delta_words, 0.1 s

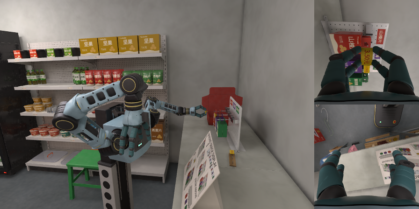R -87 304 619, 0 100 0, 42 0 91, 112, tips 19 -66 131, 19 66 131, -19 66 131, -19 -66 131. L 408 489 1591, 98 -1 -19, -1 -100 2, 22, tips 19 20 131, 19 -19 131, -19 -19 131, -19 19 131. Base. Camera 701, -1 25 97, 100 4 0

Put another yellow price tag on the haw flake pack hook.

Ri500500500m500500500 L right 10 up 1 near 1 close 15t500490497i500516494m500517493r500485494 B500500500
